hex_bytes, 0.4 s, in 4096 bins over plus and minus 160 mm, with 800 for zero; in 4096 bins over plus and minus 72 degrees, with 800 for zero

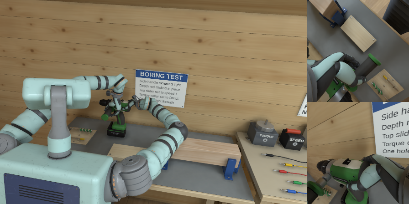R -149 559 1073, -85 52 6, 6 -1 100, 53, tips 14 9 104, 19 75 105, 5 74 105. L -229 549 974, -74 66 10, -66 -75 3, 25, tips 12 -20 104, 18 -58 105, 4 -58 105. Base. Camera 776, 2 43 90, 100 -5 0

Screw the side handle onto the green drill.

80B7FD80A80080080087D8008008008008008008008008007FF8078017AE8018069EC7EF8ED84080774B82D7F777C821800800800
